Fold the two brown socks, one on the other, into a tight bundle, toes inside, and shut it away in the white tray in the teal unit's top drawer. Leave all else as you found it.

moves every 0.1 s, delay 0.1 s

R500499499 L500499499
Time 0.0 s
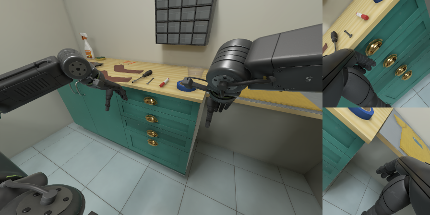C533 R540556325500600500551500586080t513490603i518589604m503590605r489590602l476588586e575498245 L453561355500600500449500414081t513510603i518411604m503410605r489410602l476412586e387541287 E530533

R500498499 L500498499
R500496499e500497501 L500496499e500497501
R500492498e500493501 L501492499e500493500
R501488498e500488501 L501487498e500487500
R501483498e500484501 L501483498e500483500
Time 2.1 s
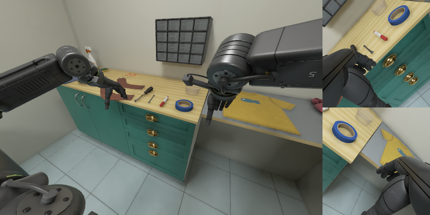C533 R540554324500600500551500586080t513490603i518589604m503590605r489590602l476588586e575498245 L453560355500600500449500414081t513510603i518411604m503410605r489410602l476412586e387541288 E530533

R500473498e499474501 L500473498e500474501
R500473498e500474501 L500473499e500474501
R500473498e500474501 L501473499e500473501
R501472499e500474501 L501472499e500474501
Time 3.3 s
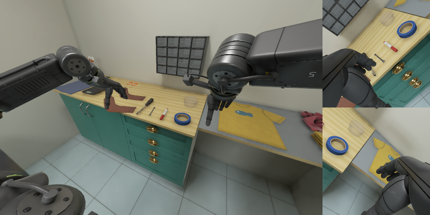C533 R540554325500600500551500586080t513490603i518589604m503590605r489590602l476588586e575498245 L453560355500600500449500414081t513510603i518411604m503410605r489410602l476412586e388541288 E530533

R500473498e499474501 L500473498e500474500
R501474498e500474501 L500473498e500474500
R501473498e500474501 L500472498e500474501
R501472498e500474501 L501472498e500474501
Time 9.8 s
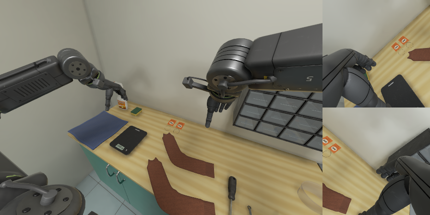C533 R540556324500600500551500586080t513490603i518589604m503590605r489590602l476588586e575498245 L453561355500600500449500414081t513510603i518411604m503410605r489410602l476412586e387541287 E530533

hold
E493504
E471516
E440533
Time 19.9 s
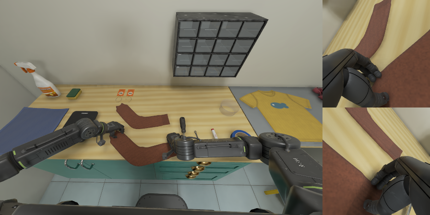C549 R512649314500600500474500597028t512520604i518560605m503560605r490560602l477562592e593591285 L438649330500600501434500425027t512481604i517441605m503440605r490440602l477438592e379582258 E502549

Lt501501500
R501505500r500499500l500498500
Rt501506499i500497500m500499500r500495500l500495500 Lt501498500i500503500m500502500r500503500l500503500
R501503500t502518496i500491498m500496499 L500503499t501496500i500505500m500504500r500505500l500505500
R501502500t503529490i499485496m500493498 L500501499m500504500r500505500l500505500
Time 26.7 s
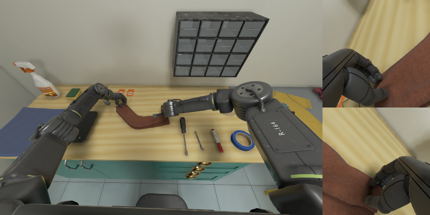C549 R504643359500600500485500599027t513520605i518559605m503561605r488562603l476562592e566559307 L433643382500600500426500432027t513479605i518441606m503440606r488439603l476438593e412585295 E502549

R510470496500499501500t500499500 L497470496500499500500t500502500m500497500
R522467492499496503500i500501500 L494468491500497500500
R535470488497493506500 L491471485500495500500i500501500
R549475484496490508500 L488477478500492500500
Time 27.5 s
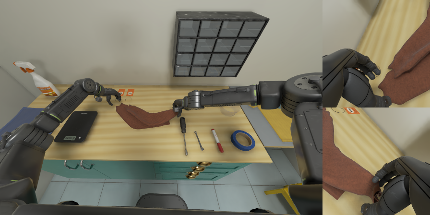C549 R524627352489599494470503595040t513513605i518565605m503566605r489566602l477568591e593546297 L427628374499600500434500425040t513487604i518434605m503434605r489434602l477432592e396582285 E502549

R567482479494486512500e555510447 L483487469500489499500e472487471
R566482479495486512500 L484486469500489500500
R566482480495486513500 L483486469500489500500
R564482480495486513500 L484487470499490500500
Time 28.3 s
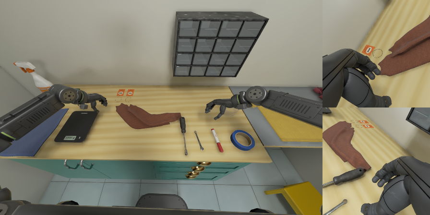C549 R566615339467591476442501581040t513513605i518565605m503566605r489566602l477568591e621554266 L415619355499600500455500411040t513487604i518434605m503434605r489434602l477432592e378572265 E502549

L497498496
hold
hold
R500499499
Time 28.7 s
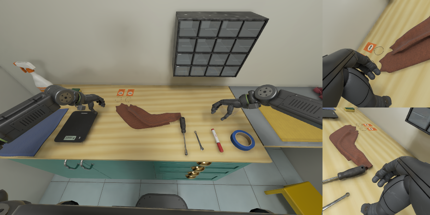C549 R571614337465590473439500579040t513513605i518565605m503566605r489566602l477568591e622554264 L414618353499600500458500409040t513487604i518434605m503434605r489434602l477432592e377570263 E502549

hold
hold
hold
L499500499
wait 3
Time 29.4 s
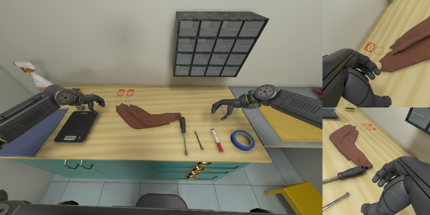C549 R571614338465590473439500579040t513513605i518565605m503566605r489566602l477568591e622554264 L414618353499600500458500409040t513487604i518434605m503434605r489434602l477432592e377570263 E502549

R492503502501502498500t500503500i500497500m500497500r500497500l500496500 L506502503500501500500t500497500i500503500m500503500r500503500l500503500
R482507507502505496500t500505500i500495500m500495500r500495500l500494500e495494512 L514505509500503500500t500495500i500505500m500505500r500505500l500505500
R467514515503510492500t500505500i500495500m500495500e489493522 L525511518500505500500t500495500i500505500m500505500r500505500
R455519522504514489500i500498500m500499500r500497500e482488534 L534515527500507500500t500496500i500505500m500505500r500505500l500505500
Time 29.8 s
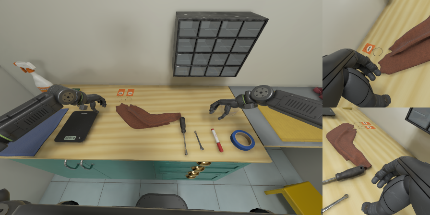C549 R568615339467591475441501581033t513516605i518562605m503562605r489562602l477563591e621554265 L416619355499600500456500410034t513484604i518438605m503438605r489438602l476436592e378572265 E502549

R446523526505517486500t501513498i500494499m500497500e473484544 L541518532500508500500t500496500
R441523527507518486500t500502500i500498500m500499500e464486552 L545519533500509500500t500493499i500504499m500502499
R439523526507518486500t500509498i500494499m500496499e459497552 L546519533501509500500t500499500i500501500m500501500
R439523526508518486500t499495500i500502500m500500501e453508552 L546518533501509500500t500496499i500503499m500502499
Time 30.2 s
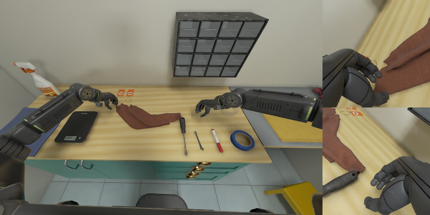C549 R551624348479596485459505591023t513523604i517557605m503560605r489560602l477562591e614550278 L430626365500600499448499415023t513478604i518443605m503442605r489442602l476439592e387580276 E502549

R439524527508519486500m500501500 L546519533501509500500t500501500i500499500m500500501
R441524528508519486500t500494501m500501500 L545519532501509500500
R447526525507517488500e439525539 L540522528501508500500t500502501
R457529519506514490500e443525530 L532525523501507500500
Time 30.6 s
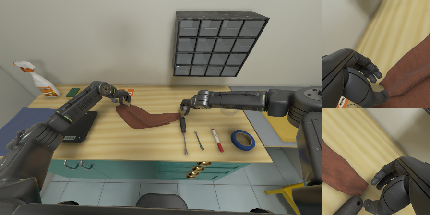C549 R531632358493600495479504598027t513519604i518559605m503560605r489560602l477562591e597553295 L445632377500600499439499421024t513478604i518443605m503442606r489442602l476440592e401585289 E502549

R472531511504509494500e458525518 L520529514m500500499
R486533504503505497500e471525510 L511531506
R496529501e485521503 L504528500
R500524499 L502522498
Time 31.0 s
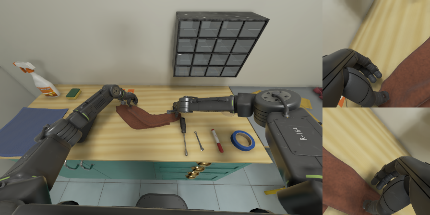C549 R522643362500600499490501599028t513519604i518559605m503560605r489560602l477562591e582562302 L452643382500600499435500424025t513479605i518442605m503442605r489442602l476440592e414588295 E502549

R500516499 L501515499
R500510499 L500510499
R500505499 L499506499
hold
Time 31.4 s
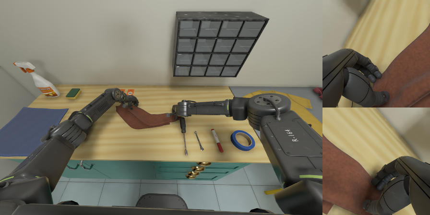C549 R522648363500600500490500599028t513519604i517559605m503559604r489560602l477562591e579566303 L452648382500600500435500424025t513480605i518442605m503442605r489442602l476440592e416590295 E502549

R501503499i500501501
Rm500500501
Rm500501501
Lt499501500
Rt500504500i500495500m500497501r500496500l500495500 L500502499t499496500i500503500m500504500r500505500l501505500
Rm500496501 Lt499495500
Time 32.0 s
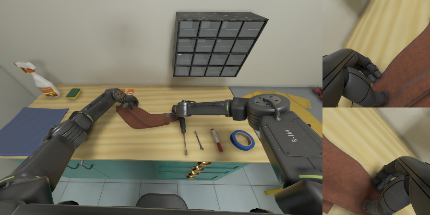C549 R522648363499600501490499599027t513519604i517559605m503559605r489560602l477562591e579567303 L452648383500600500435500424024t513479604i518442605m503442605r489442602l476440592e417590296 E502549

Rt500504500i500494500m500496500r500496500l500495500 Li500504500m500504500r500505500l500505500
Rt500504500i500494500m500495500r500496500l500495500 Lt500495499i500504500m500504500r500506500l500505500
Rt500504500i500494499m500496500r500496500l500495500 Lt500494499i500504500m500504500r500505500l500505500
Rt500504500i500493499m500496500r500496500l500495500 Lt500495500i500504500m500504500r500506500l500505500
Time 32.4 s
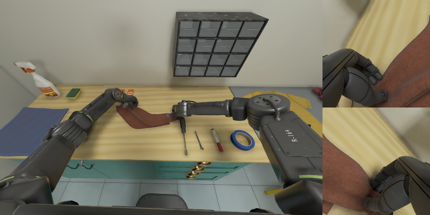C549 R522648363499600501490499599017t513523604i517553606m503554605r489555602l477555591e579567303 L452648383500600500435500424016t513475604i518447605m503447605r489449602l477447592e417590296 E502549

Rt500504500i500494500m500496501r500495500l500495500 Li500504500m500504500r500506500l500505500
Rt500505500m500497501l500495500 Lt500496500i500504500m500504500r500506500l500505500
Rt500505500i500495500m500496501r500495500l500495500 Lt500494500i500504500m500505500r500506500l500506500
Rt500505500i500494499m500496500r500495500l500495500 L501502499t500494500i500505500m500505500r500506500l500506500
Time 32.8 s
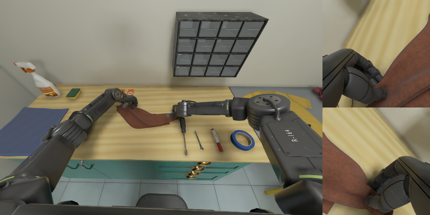C549 R522648363499600500490500599008t513527605i517547606m503549605r489549602l476548592e579567303 L452648383500600500435500424008t512472605i518452605m503452605r489456603l477453592e417590296 E502549

Rt500506500i500493499m500495500r500495500l500495500 Lt500494500i500505500m500505500l500506500
Rt500507499m500495500r500495500l501495500 Lt500493499i500505500m500505500
Rt500503499i500494498m500495500r500495500l501495500 Lt501495499i500506499m500505500
Rm500495500r500495500 Lt501497499i500506498m500506499
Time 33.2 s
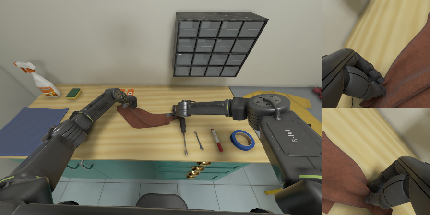C549 R522648363499600500490500599002t513529606i518543606m503544605r489543602l477542592e579567304 L452648383500600500435500424000t512469606i518456606m503457606r489461603l476460592e417590296 E502549

Rt500508498i500497499m500499500r500496500 Lt502485495i499507497m500504497
Rt502522492i499490496m500497498 Lt504471488i498513494m501507495
Rt504534484i498484492m501494496 Lt506461479i497519491m502510494
Rt505538479i497481490m501492495 Lt506462478i497520490
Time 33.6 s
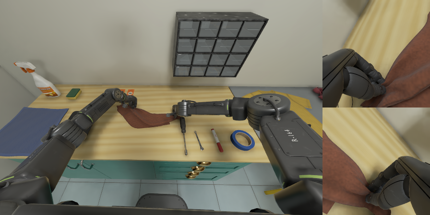C549 R522648363500600500490500599000t513530605i519542605m503542605r489539602l477540592e579567303 L452648383500600500435500424000t512468605i519457606m503458605r489461603l476460592e417590296 E502549

Ri496480489
Lt505463478i497521489
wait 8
R500501499 L500500499
R500497498 L500496498
R499490496 L499489495
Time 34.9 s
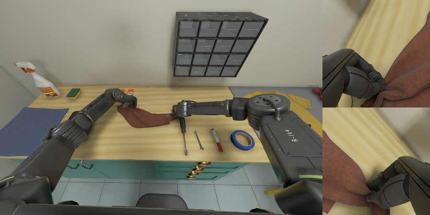C549 R522648363499600500490500599000t513532605i518543606m504542604r489539602l477540592e579567303 L452648383500600500435500424000t512466605i518456606m502460605r489461603l476460592e417590296 E502549

R497480493t505535480 L498479492
R495469488 L497469487
R492461484e508477500 L496461483
R490456481e506472501 L494456479
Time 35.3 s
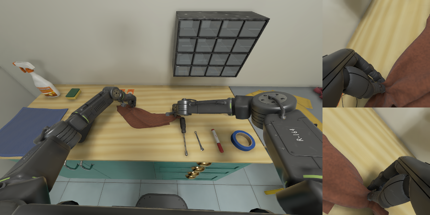C549 R521643360500600500490500599000t512533604i518543606m504542604r489538602l477540592e581563302 L452643380500600500435500424000t512466605i518456606m502460605r489461603l476460592e412589293 E502549

R487452477 L491452476
R484450474 L487450472
R481450471 L484450470500501499500
R478455468501500500500 L481454469
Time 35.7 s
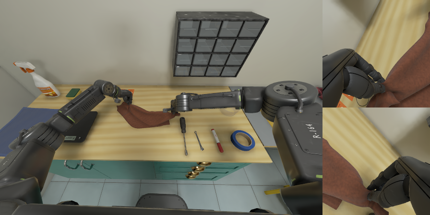C549 R516627354499600500490500599000t512533604i518543606m504542604r489538602l477540592e584554302 L449627373500600501435500424000t512466605i518456606m502460605r489462603l476460592e401584288 E502549

R472464466502499500500e489481504 L476464470501503498500e469481477
R467475466503498500500e482487507 L470475471502504497500
R462484465504497500500e472486510 L465484473503506496500
R460490465505497501500e463483511 L462490474504506496500
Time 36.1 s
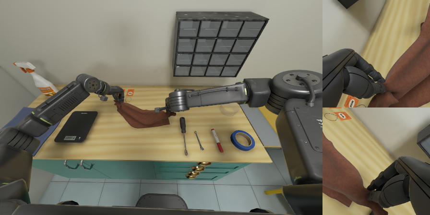C549 R507614344499600503489497599000t512533604i518543606m504542604r489538602l477540592e581547303 L441614363501600502433503426000t512466605i518456606m502460605r489462603l476460592e389578280 E502549

R460492466506497501500e457474510 L462492475504506496500
R464494469506497501500e454471507 L466493477504505496500
R473496476e462476504 L474495481503504497500
R483497483e475486502 L484496487502503498500
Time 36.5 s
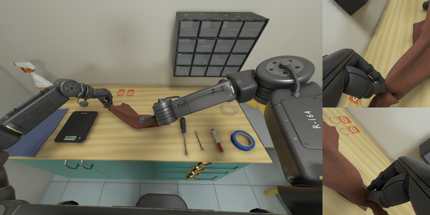C549 R494611333498600509486491599000t512534604i518543606m504542604r489538602l477540592e569540307 L429611355506600507429509431000t512466605i518456606m502460605r489462603l476460592e381573268 E502549

R493498491501499501500e489496501
Re495499500 L499499498
hold
R501500499500500500500
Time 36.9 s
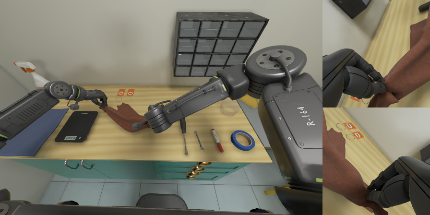C549 R490611329498599511484488598000t512534604i518543606m504542605r489538602l477540592e563536308 L425611352508599509427512433000t512466605i518456606m502460605r489462603l476460592e378571265 E502549

hold
L500499498
R501499499
hold
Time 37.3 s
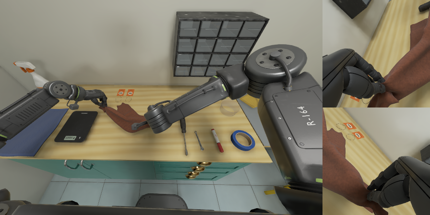C549 R489610329498599511484489598000t512534604i518543606m504542605r489538602l477540592e562536307 L424610352508599508427512433000t512466605i518456606m502460605r489462603l476460592e378571264 E502549

hold
hold
hold
hold
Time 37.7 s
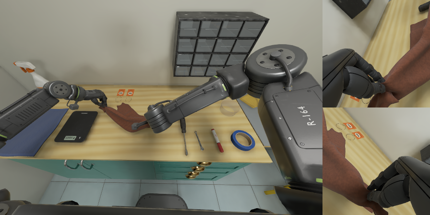C549 R489610329498599511484489598000t512534604i518543606m504542605r489538602l477540592e562536307 L424610352508599508427512433000t512466605i518456606m502460605r489462603l476460592e378571264 E502549

R501504501 L501504502
R502510503 L502509506
R503519509 L505519513
R505526515 L506526519
R507531521 L509531525
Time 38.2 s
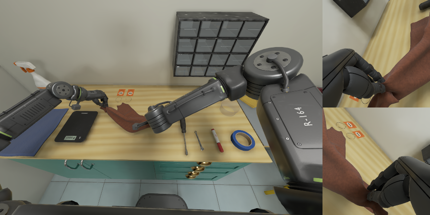C549 R490613330498599511484489598000t512534604i518543606m504542605r489538602l477540592e562538308 L425613355508599508427512433000t512466605i518456606m502460605r489462603l476460592e380573266 E502549

R510533526 L510532528500500500500
R512533528e510532501 L512531530
R514532529 L513531530
R514530528499500500500 L513530529499500502500
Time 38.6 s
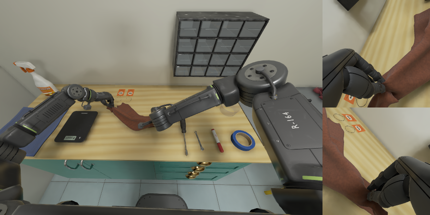C549 R492624339498599511484489598000t512534604i518543606m504542605r489538602l477540592e564546308 L428624364509599508427512433000t512466605i518456606m502460605r489462603l476460592e387581274 E502549

R514529529497500500500 L513528529498500503500
R512527527496500499500e504525498 L512527527497500504500
R512526527495500499500e502524498 L511525527497500505500
R512524525495500499500e500522498 L511524526497499505500
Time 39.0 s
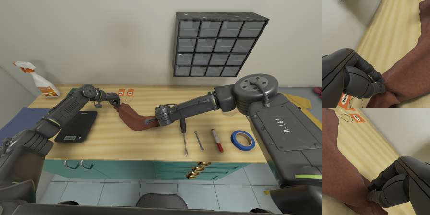C549 R496635349498600508484492598000t512534604i518543606m504542605r489538602l477540592e566555308 L431635374507600505426508433000t512466605i518456606m502460605r489462603l476460592e398586285 E502549

R511522523495500500500e498520498 L511522524497499505500
R509518518496500500500e497520498 L509517519497500505500
R507513513497500500500e498516498 L506511513
Re498511499 L504506506
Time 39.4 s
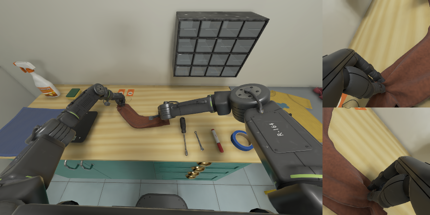C549 R500643357499600501484499599000t512534604i518543606m504542605r489538602l477540592e566562307 L434643382502600501426502432000t512466605i518456606m502460605r489462603l476460592e411586295 E502549

hold
hold
hold
hold
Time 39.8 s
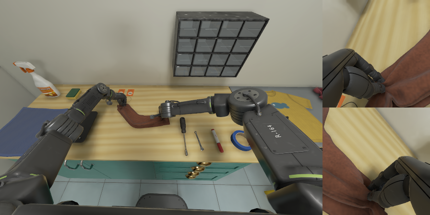C549 R500645358500600500484500599000t512534604i518543606m504542605r489538602l477540592e566565307 L435645384500600500426500433000t512466605i518456606m502460605r489462603l476460592e415585298 E502549

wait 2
L502498498
R501499499
hold
L501498498
hold
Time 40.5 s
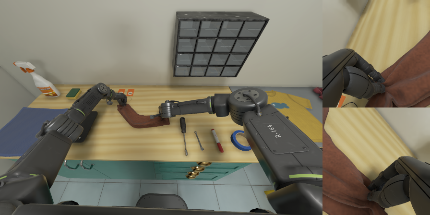C549 R500645358499600500484500599000t512534604i518543606m504542605r489538602l477540592e566565307 L435645384500600500426500433000t512466605i518456606m502460605r489462603l476460592e415585298 E502549

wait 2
Rt504527485i498484492m500496497r500504501l498504501 Lt504471484i498517492m502505496r500496500l499497501
Rt502506496i499502499m500508500r499515502l497512502 L501498498t502493496i500499499m501492500r499486501l498487502
Rt501485500i500518500m500518501r499520501l499521501 Lt500517500i500483500m501480501r498477501l499478501
Rt501478501i500522500m500521501r500522499l501521500 Lt500523500i499479499m501477501r500480500l501478499
Rt501477501i500520499m500516500r501515499l502514499 L501498498t500524501i499481499m501483500r501489499
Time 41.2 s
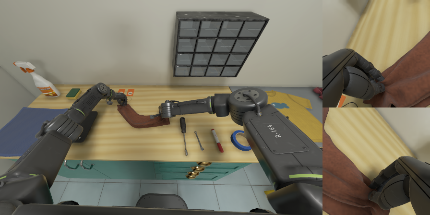C549 R500645358499600500484500599003t512533603i518548606m503551605r489551604l474551593e566565307 L435645384500600500426500433002t513466604i518451606m502451605r488449603l474448594e415585298 E502549

Rt500489500i500509499m500507500r501508499 Lt500511500i499491499r502493499l502494499
Rt500497500i500502500l501504499 Lt500503500i500498500l501497499
hold
Lt500499500
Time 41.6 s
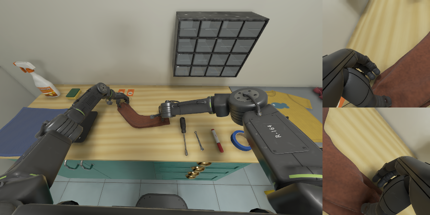C549 R500645358499600500484500599041t513513604i518566605m503566605r489566602l476566592e566565307 L435644384500600500426500433041t513488605i517434605m503434605r490435603l477434592e415585298 E502549

Ll500499500
R501498499l500501500
L501498498
L501497498
R501498499
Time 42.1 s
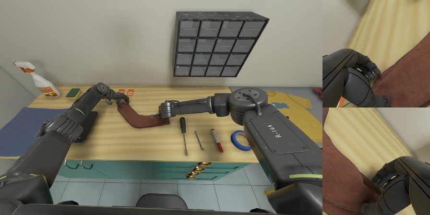C549 R501645359499600500484500599040t513513604i518566606m503566605r489566602l477568592e566565307 L435644384500600500426500433040t513487605i518434605m503434605r490434602l477432592e415585298 E502549

L501497498
R501497498
L501497498
R501497499 L501497498
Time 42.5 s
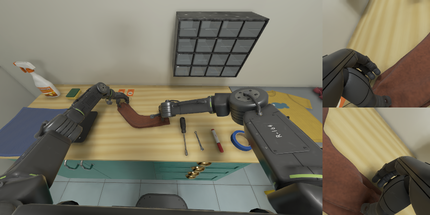C549 R501644358499600500484500599040t513513604i518566606m503566605r489566602l477568592e566564307 L435644384500600500426500433040t513487605i518434605m503434605r490434602l477432592e415585297 E502549

R501496499 L501495498
R501493499 L501492498
R502487498 L500486498
R502480498 L500479499
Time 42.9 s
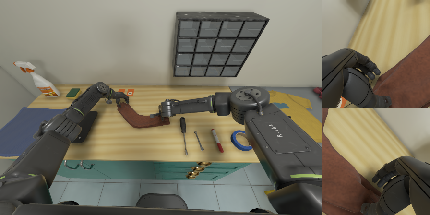C549 R501643358499600500484500599040t513513604i518566606m503566605r489566602l477568592e566564307 L435642384500600500426500433040t513487605i518434605m503434605r490434602l477432592e414585297 E502549

R503475498 L499474499
R503473498 L499473499
R503477498 L499477499
R503482499 L499482499
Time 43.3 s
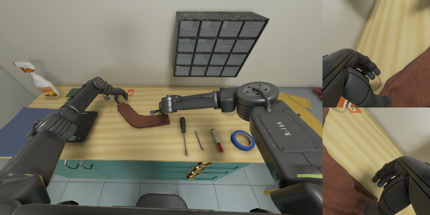C549 R501635358499600500484500599040t513513604i518566606m503566605r489566602l477568592e569559307 L435634384500600500426500433040t513487605i518434605m503434605r490434602l477432592e411582297 E502549

R502490498 L500488499
R501495499
hold
L501499498
